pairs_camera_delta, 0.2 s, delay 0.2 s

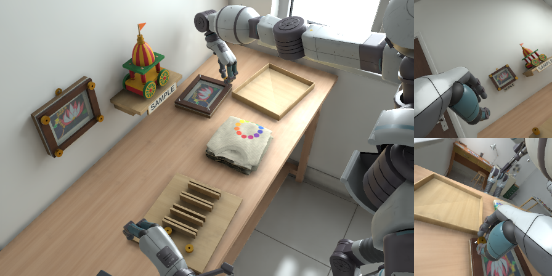R 84 -267 1738, 2 71 70, 53 59 -61, 16, tips 22 41 153, 34 77 154, 9 76 154. L -162 251 978, -55 9 83, 47 85 22, 24, tips 21 -35 153, 30 -80 155, 6 -80 155. Base. Camera 1112, -1 -71 -71

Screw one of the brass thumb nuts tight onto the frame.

R: position x=+1 y=-1 z=+0 rotation rx=+0.2 ry=+0.0 rz=-0.1 grip=-15 thumb thumb_x=+2 thumb_y=+7 thumb_z=-2 index index_x=-1 index_y=-4 index_z=-1 middle middle_x=+0 middle_y=-3 middle_z=-2 | L: position x=+1 y=-1 z=+0 rotation rx=+0.0 ry=+0.0 rz=+0.1 grip=-1 thumb thumb_x=+0 thumb_y=+0 thumb_z=+0 middle middle_x=+0 middle_y=+0 middle_z=+0 | base forward=+0 left=+0 turn_left=+0.0
